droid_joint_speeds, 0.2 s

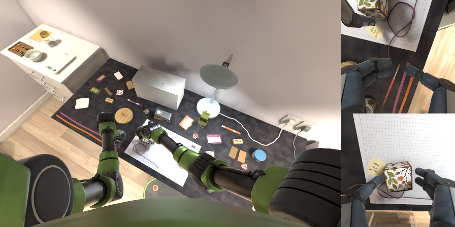R joints -45 15 57 26 -37 140, 420 159 48, 0 -1 -100, -35 -94 1, 72, tips 0 -45 145, 12 44 147, -12 44 147. L joints 16 0 81 -15 -110 -43, 395 312 77, 9 -18 -98, -92 36 -15, 26, tips 0 22 130, 12 -21 131, -12 -21 130. Torso joints 778. Base. Head 0 62. Camera 98 2 1015, 47 0 -88, 0 -100 0

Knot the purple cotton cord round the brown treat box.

[-0.01, 0.08, -0.27, 0.12, 0.17, -0.14, 0.61, 0.000, 0.055, -0.067, 0.000, -0.053, -0.067, 0.000, -0.053, -0.067, 0.00, 0.13, -0.19, 0.02, -0.03, 0.03, 0.84, 0.000, -0.013, 0.001, 0.000, 0.013, 0.001, 0.000, 0.010, 0.000, 0.000, 0.000, 0.000, 0.00, 0.00, 0.00]
